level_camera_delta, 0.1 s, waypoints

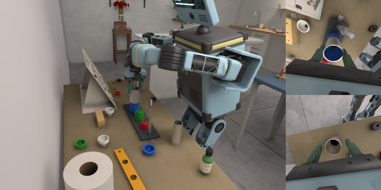R 5 530 1323, 27 96 11, 37 0 -93, 77. L -25 474 1003, 0 100 0, 90 0 43, 56. Base. Camera 1513, 2 45 89, 100 -4 0

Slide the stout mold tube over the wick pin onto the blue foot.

R500500500499501500500 L500507500501500501490 B499500500
